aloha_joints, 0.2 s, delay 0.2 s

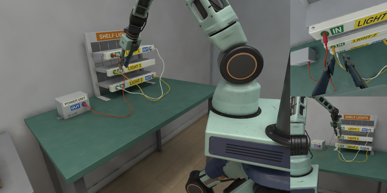R joints -7 26 -45 101 45 31 -39, 596 -287 1028, 53 -23 -82, -40 -92 0, 30. Torso joints 308. Base. Camera 61 579 1193, 41 -84 -34, -91 -40 -9
[-0.128, 0.455, -0.791, 1.764, 0.793, 0.533, -0.689, 0.22, 0.308, 0.000, 0.000, 0.000]

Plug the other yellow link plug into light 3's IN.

[-0.192, 0.235, -0.861, 1.991, 0.670, 0.466, -0.713, 0.51, 0.308, 0.000, 0.000, 0.000]
